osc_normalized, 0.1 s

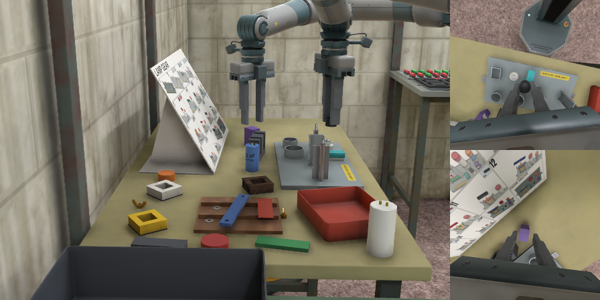R 624 -296 82, 0 0 -100, -78 -62 0, 43. L 421 -150 119, -1 1 -100, -34 94 1, 29. Base. Camera 646 1239 454, 4 -96 -29, -100 -4 0

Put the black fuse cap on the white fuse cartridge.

[0.000, 0.000, 0.000, 0.000, 0.000, 0.000, 0.32, 0.000, -0.044, -0.062, 0.001, 0.001, 0.044, 0.66, 0.000, 0.000, 0.000]
